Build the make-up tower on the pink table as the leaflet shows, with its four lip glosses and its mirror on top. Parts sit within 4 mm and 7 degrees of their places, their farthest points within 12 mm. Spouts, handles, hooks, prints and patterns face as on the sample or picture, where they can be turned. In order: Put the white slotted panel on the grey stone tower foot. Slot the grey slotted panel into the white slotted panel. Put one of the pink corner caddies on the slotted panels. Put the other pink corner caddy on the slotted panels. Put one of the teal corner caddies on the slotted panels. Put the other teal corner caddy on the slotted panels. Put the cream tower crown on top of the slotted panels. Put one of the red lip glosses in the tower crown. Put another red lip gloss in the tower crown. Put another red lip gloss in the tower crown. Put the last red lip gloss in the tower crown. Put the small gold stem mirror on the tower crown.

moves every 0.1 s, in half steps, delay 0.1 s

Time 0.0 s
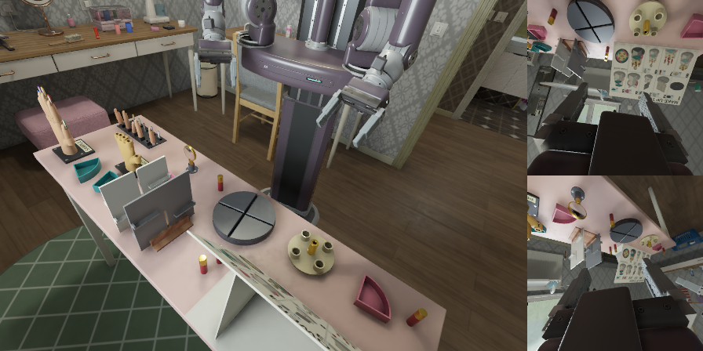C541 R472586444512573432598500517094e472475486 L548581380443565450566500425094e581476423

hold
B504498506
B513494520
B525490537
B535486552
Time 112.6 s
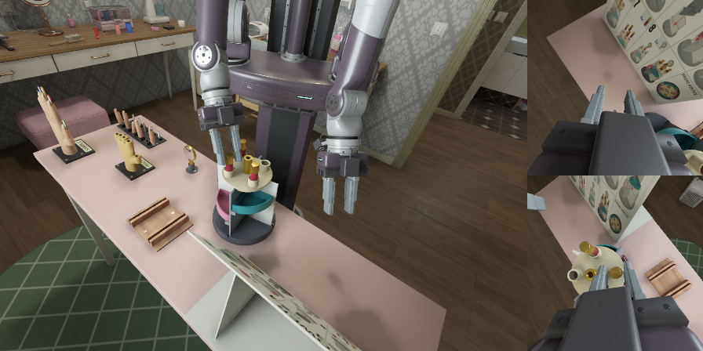C541 R488601371523584451410500457031e477494437 L549609344507586450401500487038e553493393

R478444505500510500500 L432488477500514500500
R454448508503520501500 L414484472500518500500
R426476510503528501500 L399480472500520500500
R404512515503530501500 L395480472499522503500
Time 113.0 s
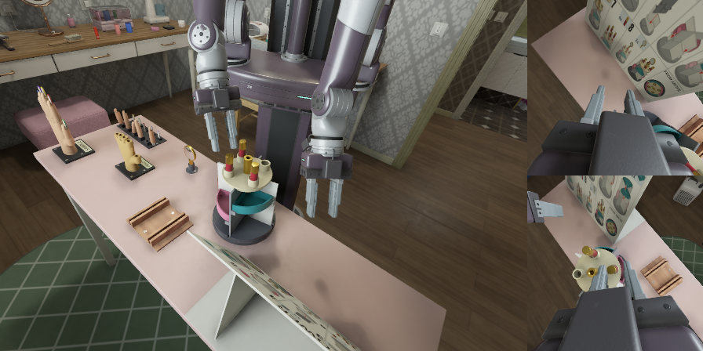C541 R483591372519585450407500464031e476485441 L536607340502587450400500496038e546493392

R396536517503530501500 L392478477499522503500
R400544516502528501500e460516466 L390476484500522500500e476500503
R403550517502528501500 L389476492500522500500
R405554517502528501500 L389476501499522502500
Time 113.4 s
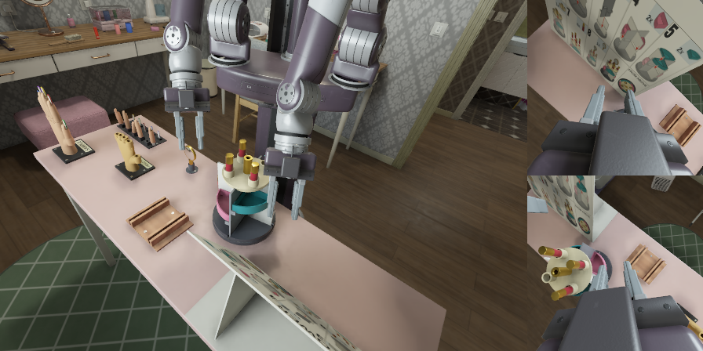C541 R463597375509586449401501484031e469488439 L513603335494587450401500512038e537494392

R415548516502526501500 L392476516499524502500
R429538515502522501500 L397472534498524501500
R447528512501516504500 L408472554500522500500
R461520510501512502500 L419474569501522502500
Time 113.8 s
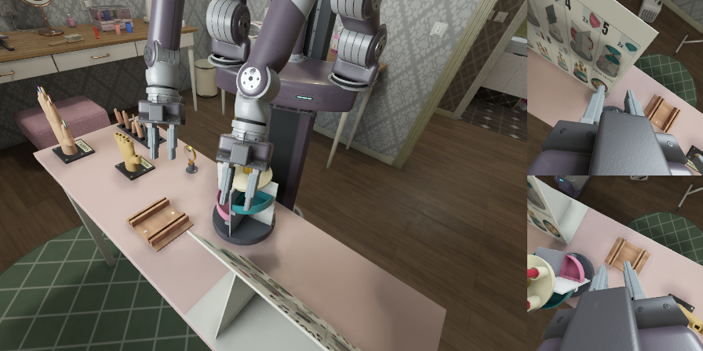C541 R445607377500587450400502502031e461495435 L490598338486586451404500528038e528494397

R476512505501508502500 L437474582501524502500
R489506504501506502500 L454476594501524502500
L469482604500522500500
L482490610500522500500
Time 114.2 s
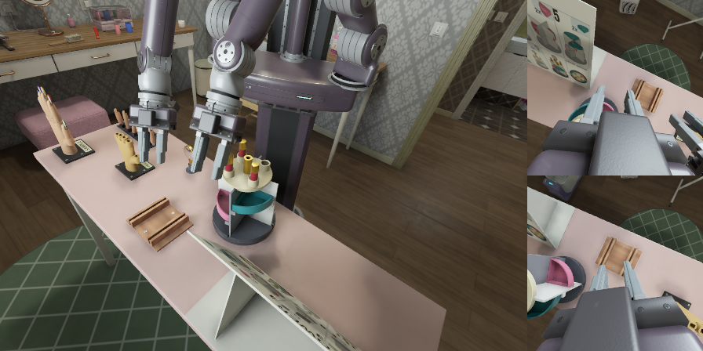C541 R439611378497587450400501508031e459499435 L475593354478586454410500544038e523490407

L492506611500522500500
L502524608503522501506
L508544600503524501500e488510535
L511560591502524499500e475526529
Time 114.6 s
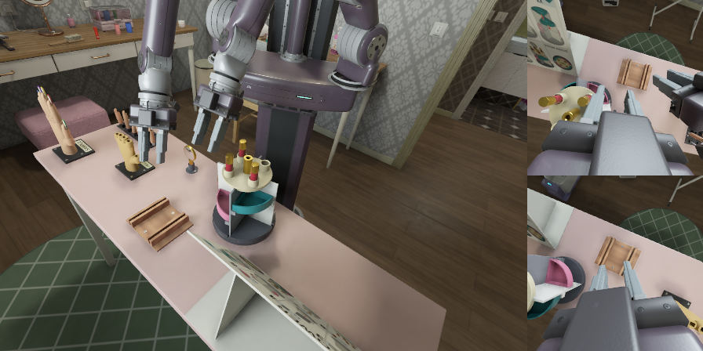C541 R439611379496587451400500509031e459499435 L472594378471586458418500558038e523486418

L513574582502522499500e466540519
L512584574503522501500
L511590562502522501500
L511592551501522502500
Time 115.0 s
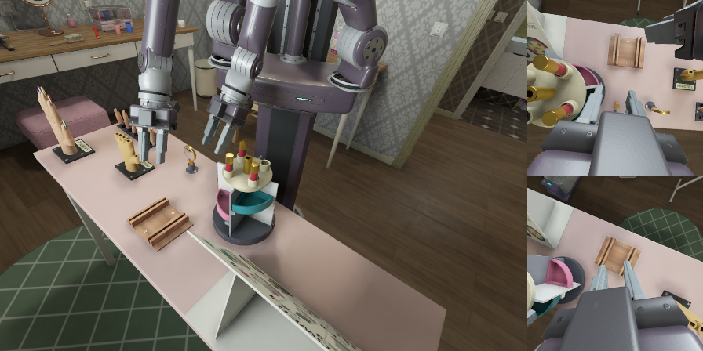C541 R439611379496587451400500509031e459499435 L473609395464586464429500570044e516494423

L510586541500520500500
L508574533502516499500
L508558520502510501500
L508542512501506502500
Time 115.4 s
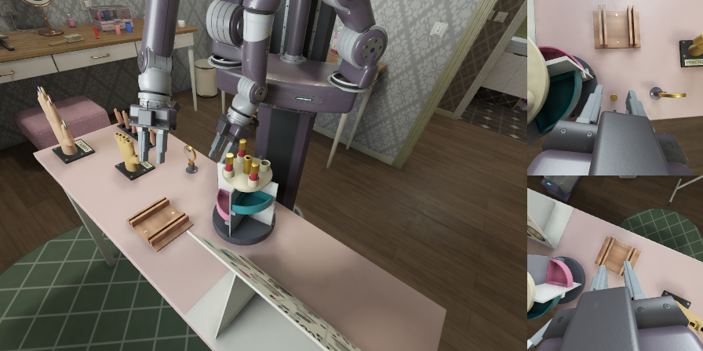C541 R439611379496587451400500509031e459499435 L474627404460586469439500580044e508509424

L506526505
L502514501
hold
L502500501
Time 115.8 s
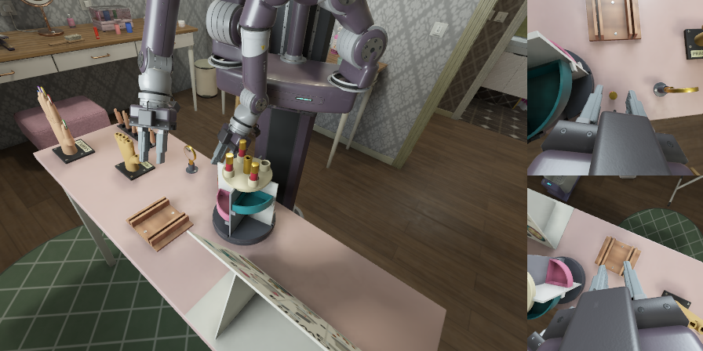C541 R439611378496587451400500509031e459499435 L475634405459586471441500581044e505516424

hold
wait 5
L502512501
L502528501
R502498499 L501538502
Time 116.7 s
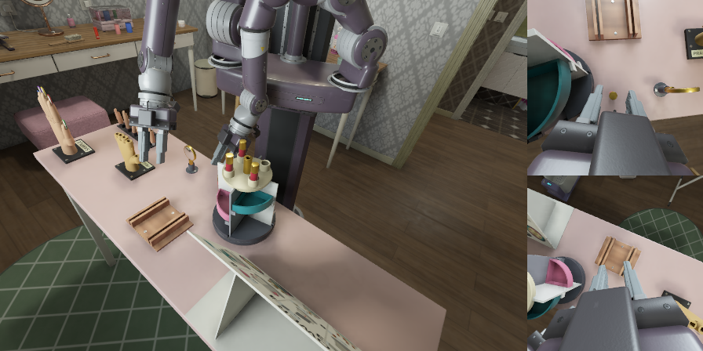C541 R439611379496587451400500509031e459499435 L475635405459586471441500581044e505517423

L502540501
L502534501
L502528501
L503518501
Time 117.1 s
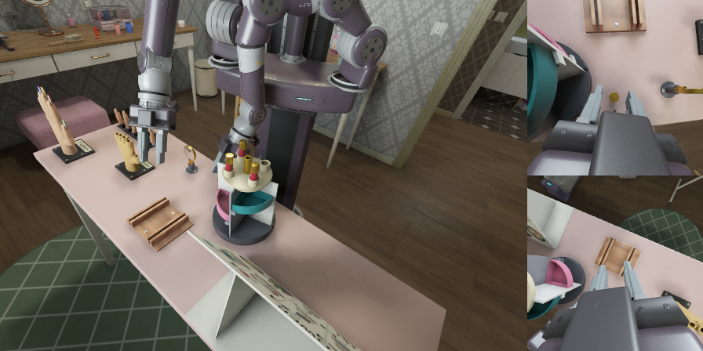C541 R439611378496587451400500509031e459499435 L475644405459586471441500581044e502525423

L502510501
hold
hold
L502498501500500500460
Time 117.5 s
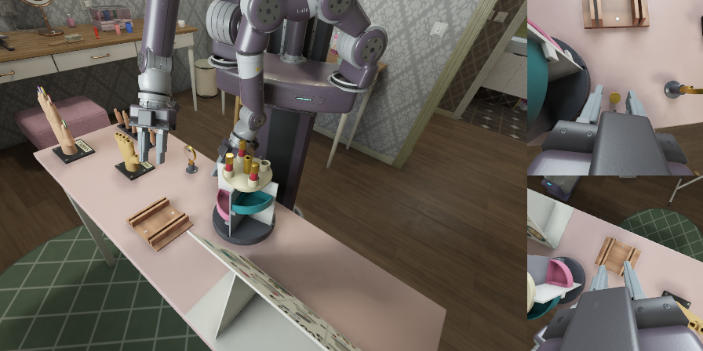C541 R439611378496587451400500509031e459499435 L475647405459586471441500581044e501528423

L502500501500500500460
L502500499500500500465
hold
hold
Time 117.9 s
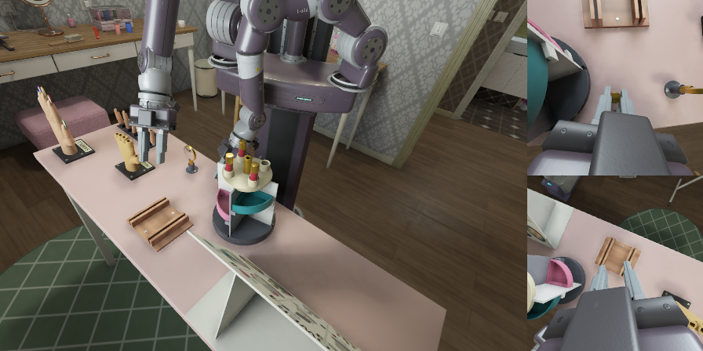C541 R439611378496587451400500509031e459499435 L475647405459586471441500581016e501528423

hold
L503478501500502500500
L501454502503504501500
L499430496507504504500
L501416489510504505500
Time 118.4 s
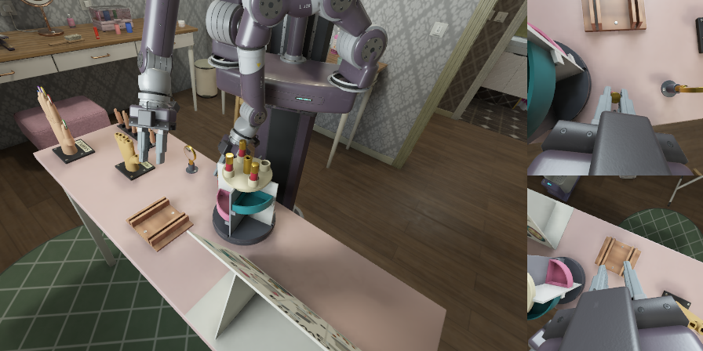C541 R439611378496587451400500509031e459499435 L475642405458586472443499582016e503524422

L502406487511504503500
L501402483509504501500
L502400479
L504400474
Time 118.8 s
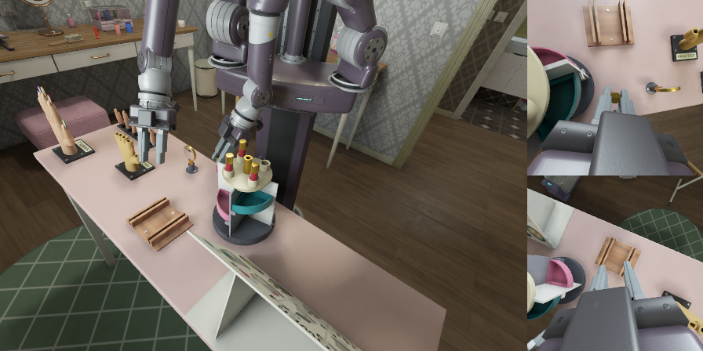C541 R439611378496587451400500509031e459499435 L475623403455587480445491583016e513505419

L508402470498500501500
L510404465496498499500
L514406458496494499500
L519410454496492499500
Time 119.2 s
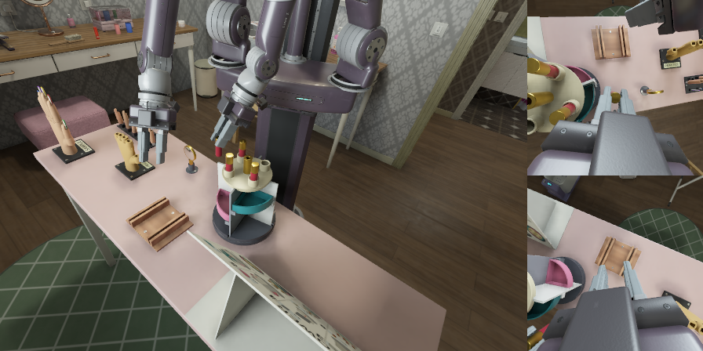C541 R439611378496587451400500509031e459499435 L476602396455587479445492583016e526489420

R502498501 L528412449495490497500
L540418448495488497500
L560434450495486497500
L578454455495484497500
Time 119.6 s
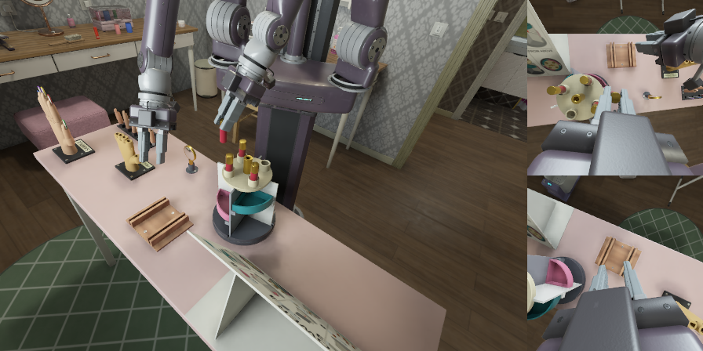C541 R439611378496587451400500509031e459499435 L483582385458586472439495579016e544476423

L592486465494484495500
L597514476494484495500e525486492
L584536489497488497500e505500482
L561546496497494499500
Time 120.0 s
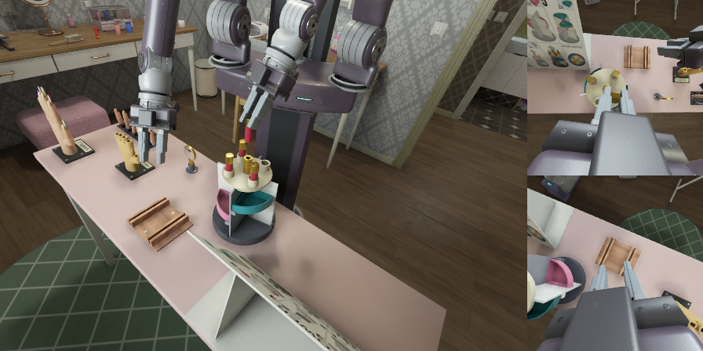C541 R439611378496587451400500509031e459499435 L499580380462586466432498573016e550473424

L538548501499496498500
L517536501
L507524502
L503514503
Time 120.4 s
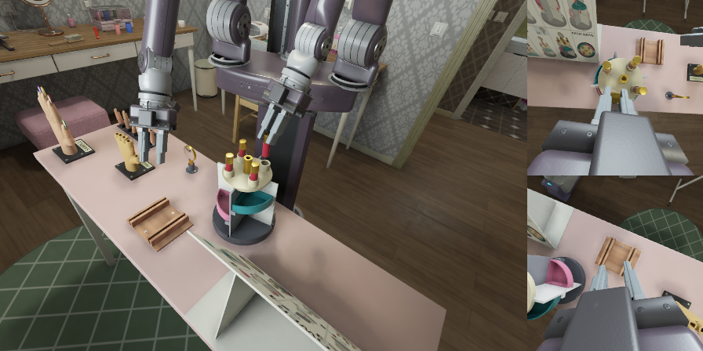C541 R439611378496587451400500509031e459499435 L507589379464586464429500571016e548476419

hold
hold
hold
L502506501
L502514499
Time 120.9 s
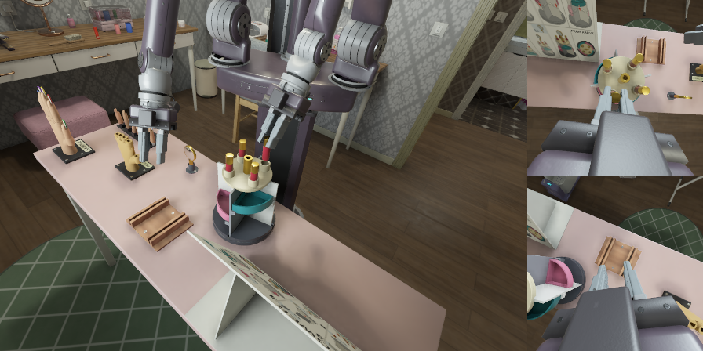C541 R439611378496587451400500509031e459499435 L508591379464586464429500571016e546477417

L500514500
L501512502
L501510502
L502510501
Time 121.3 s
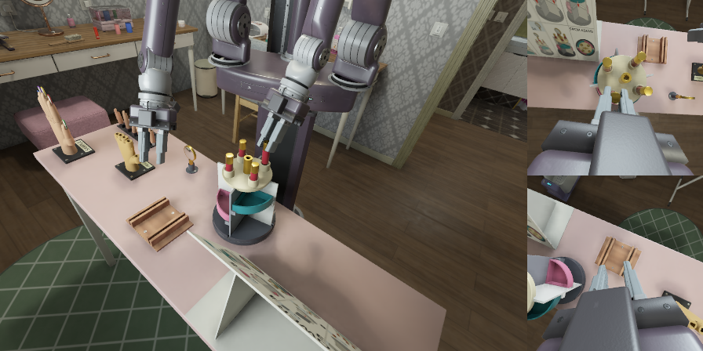C541 R439611378496587451400500509031e459499435 L507594379464586465429500571016e544479415

L503512503
L501518504
L501518504
L503516503
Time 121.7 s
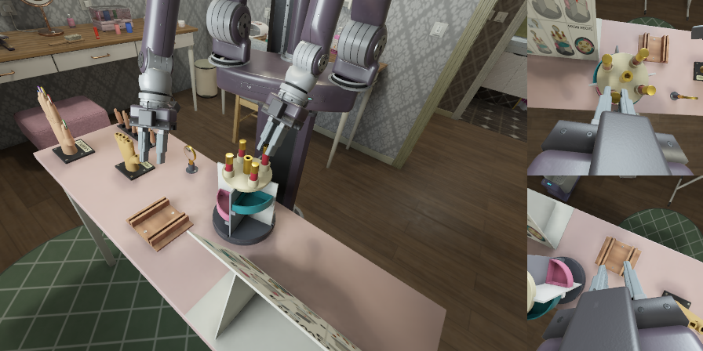C541 R439611378496587451400500509031e459499435 L507597379464586464429500571016e542481413

L502508501
L502502501
hold
hold
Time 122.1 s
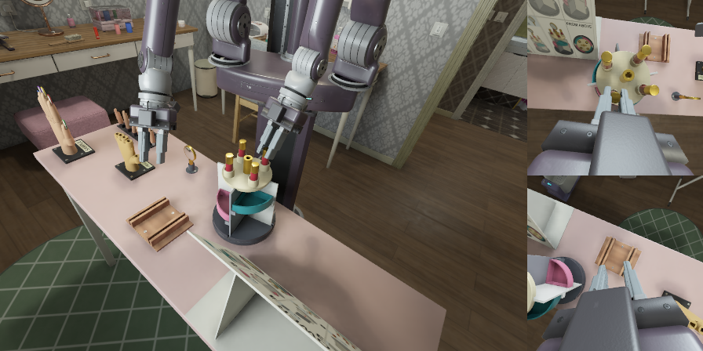C541 R439611378496587451400500509031e459499435 L508599379464586464429500571016e541483412

L502502501502500499521
hold
hold
hold
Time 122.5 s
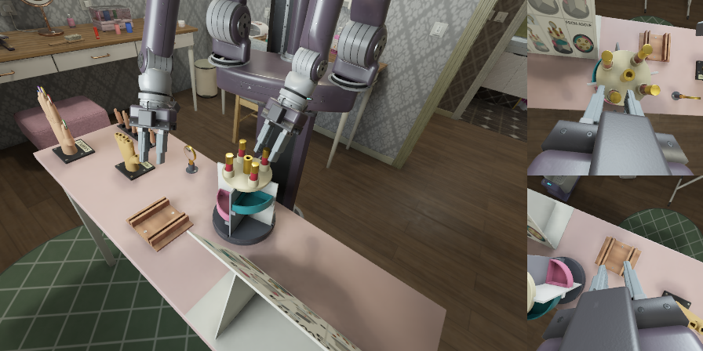C541 R439611378496587451400500509031e459499435 L508600379464587465429499571037e541483411

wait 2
R484498517500506500500 L501476502
R466498533500514500500 L499454502500502500500
R447498552500522500500 L494442508500514500500
R434498564500530500500 L486444517499524498500
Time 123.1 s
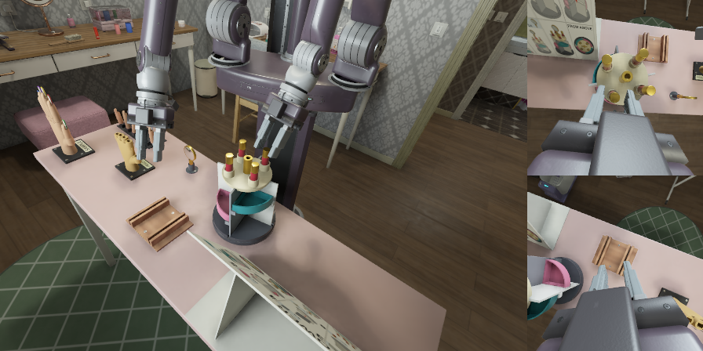C541 R436611381494587451401501513031e458499437 L507595379464586465430499571037e544480415

R426498571500534500500e478494530 L467464529501532497500e517482522
R424498574501534502500 L448486543501536497500
R430500565503530501500 L439498548501536497500
R440498556502526501500 L436502551502538499500
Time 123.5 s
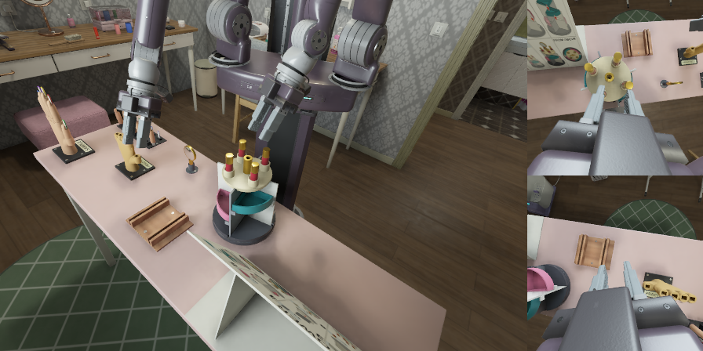C541 R421611396483587453407501535031e454498443 L501587385459587474447500585037e547475420

R455498543501520502500 L437508553502538499500
R468498531501514502500 L439514554502538501500
R481498520500510500500 L441522554502538501500
R489496512500506500500 L443528551501538502500
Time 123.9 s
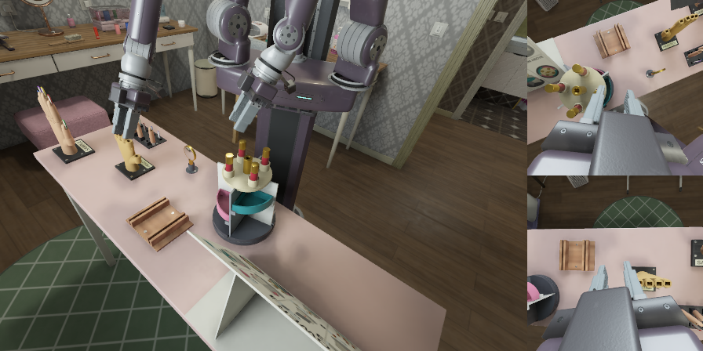C541 R410611405476587457413501549031e451498447 L487589396454588486471500596037e539476421

L446536548501538502500
R501498502 L448540548503538503500
L448544548503538503500
L448546548501538504500
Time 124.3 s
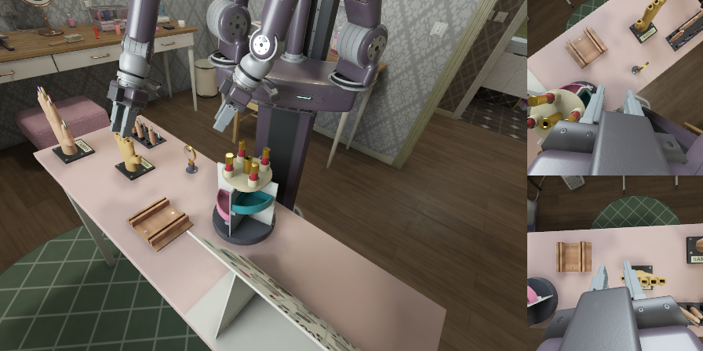C541 R409611407475587457414501551031e450498448 L475596406452588499498500600037e528482419

L450546547501538504500
L450546549501538504500
L451546546501538504500
L451546546501538504500
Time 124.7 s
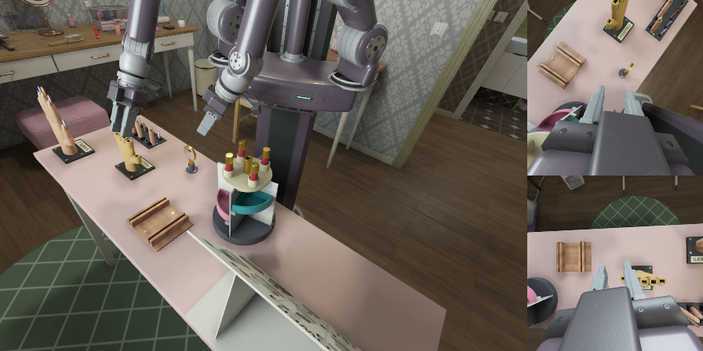C541 R409611407475587457414501551031e451498448 L464606416453587513526500597037e516492418

L451546546502538506500
L453546546504536505500
L458542540504532505500
L466536533501528504500
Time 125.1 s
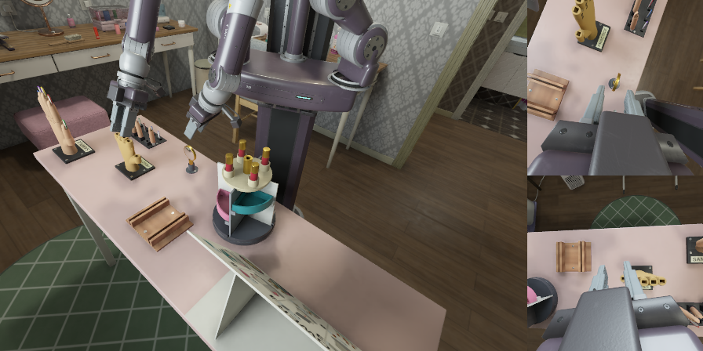C541 R409611407475587457414501551031e451498448 L453616425456586527551500586037e506504418

L478530524501518504500
L488528514501510502500
L496522507501504502500
L501512504
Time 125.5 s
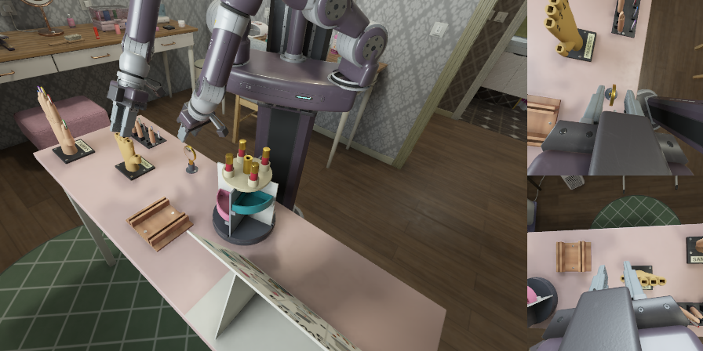C541 R409611407475587457414501551031e451498448 L447623430459585533563500577037e501512419

L502506501
hold
hold
hold
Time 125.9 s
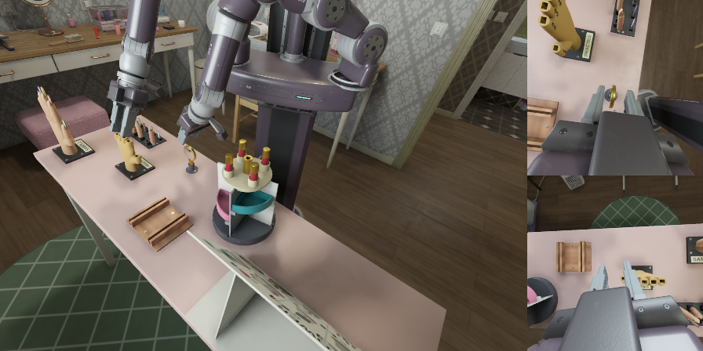C541 R409611407475587457414501551031e451498448 L447625430459585534564500577037e500514419

L503516501
L503536501
L502550499
L502552499
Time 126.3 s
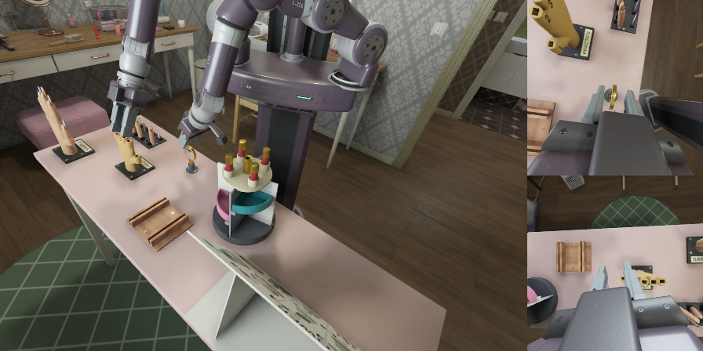C541 R409611407475587457414501551031e451498448 L447630430459585534564500577037e499518419

L504546501
L504536501
L503526501
L502514499
